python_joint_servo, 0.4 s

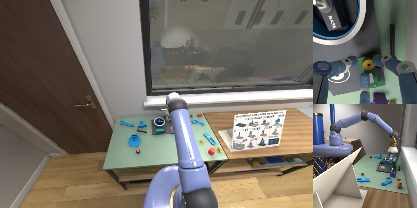R joints -4 62 -11 67 8 50 38, 661 -34 863, 5 -7 -100, 72 -69 8, 30, tips 0 -23 147, 20 11 146, -20 12 147. Torso joints 592. Base. Camera 24 145 1624, 75 -6 -66, -8 -100 0
arm.servo_j([-0.075, 1.074, -0.194, 1.168, 0.138, 0.866, 0.660])
arm.gripper.move(0.030)
arm.move_thumb(0.000, -0.023, 0.147)
arm.move_index(0.020, 0.011, 0.146)
arm.move_middle(-0.020, 0.012, 0.147)
torso.move(0.592)
base.move(0.000, 0.000, 0.000)

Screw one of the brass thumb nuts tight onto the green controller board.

arm.servo_j([0.021, 1.061, -0.017, 1.177, -0.070, 0.847, -0.051])
arm.gripper.move(0.031)
arm.move_thumb(0.000, -0.022, 0.146)
arm.move_index(0.021, 0.012, 0.146)
arm.move_middle(-0.020, 0.012, 0.146)
